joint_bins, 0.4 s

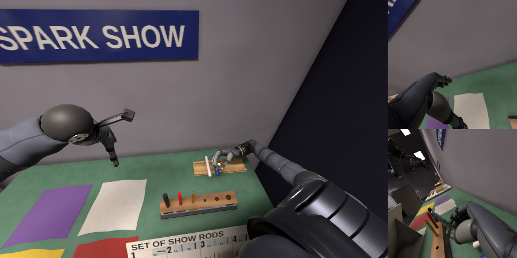R joints 4 53 -12 66 135 -86 -41, 395 -350 968, -38 83 -40, 87 47 16, 6, tips 15 37 125, 21 59 123, 4 59 122, -13 69 122, -28 71 110. L joints 89 28 -76 113 57 -98 79, 518 47 1204, 0 0 -100, -100 0 0, 96, tips 15 12 123, 21 -106 124, 4 -106 125, -13 -107 122, -28 -104 102. Torso joints 829. Base. Head -30 40. Camera 124 -43 1550, 66 -39 -64, -50 -86 0

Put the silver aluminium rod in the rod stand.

106 118 136 145 152 144 160 0 128 128 128 128 128 128 128 128 128 128 128 128 128 128 128 128 128 128 128 128 128 128 255 128 128 128 128 128 128 128 128 128 128 128 128 128 128 128 128 128 128 128 128 128
